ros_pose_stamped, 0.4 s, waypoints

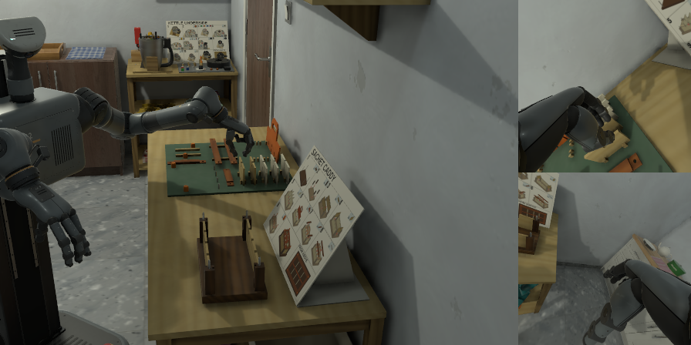R 534 -336 274, 0 0 -100, 100 0 0, 96, tips 17 -13 122, 29 106 123, 6 107 125, -18 107 121. L 403 575 138, 6 4 -100, -81 -58 -7, 16, tips 17 -30 124, 25 -63 125, 6 -63 124, -13 -40 67. Base. Camera 1363 -1011 879, -45 80 -40, 87 49 2
right_pose: {position: {x: 0.5344, y: -0.3356, z: 0.2735}, orientation: {x: -0.707, y: -0.707, z: 0.000, w: 0.000}}
right_gripper: {position: 0.0960}
right_thumb: {thumb_x: 0.0168, thumb_y: -0.0127, thumb_z: 0.1219}
right_index: {index_x: 0.0291, index_y: 0.1060, index_z: 0.1235}
right_middle: {middle_x: 0.0056, middle_y: 0.1070, middle_z: 0.1246}
right_ring: {ring_x: -0.0180, ring_y: 0.1068, ring_z: 0.1211}
left_pose: {position: {x: 0.4029, y: 0.5749, z: 0.1385}, orientation: {x: -0.889, y: 0.456, z: -0.018, w: 0.032}}
left_gripper: {position: 0.0165}
left_thumb: {thumb_x: 0.0170, thumb_y: -0.0302, thumb_z: 0.1236}
left_index: {index_x: 0.0250, index_y: -0.0631, index_z: 0.1247}
left_middle: {middle_x: 0.0056, middle_y: -0.0632, middle_z: 0.1243}
left_ring: {ring_x: -0.0131, ring_y: -0.0400, ring_z: 0.0665}
base: {forward: 0.0000, left: 0.0000, turn_left: 0.000}

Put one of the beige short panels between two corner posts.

right_pose: {position: {x: 0.5346, y: -0.3357, z: 0.2734}, orientation: {x: -0.707, y: -0.707, z: 0.000, w: 0.000}}
left_pose: {position: {x: 0.3910, y: 0.6052, z: 0.1079}, orientation: {x: -0.902, y: 0.430, z: -0.020, w: 0.033}}
left_gripper: {position: 0.0167}
left_thumb: {thumb_x: 0.0170, thumb_y: -0.0297, thumb_z: 0.1236}
left_index: {index_x: 0.0254, index_y: -0.0631, index_z: 0.1247}
left_middle: {middle_x: 0.0056, middle_y: -0.0633, middle_z: 0.1242}
left_ring: {ring_x: -0.0131, ring_y: -0.0400, ring_z: 0.0666}
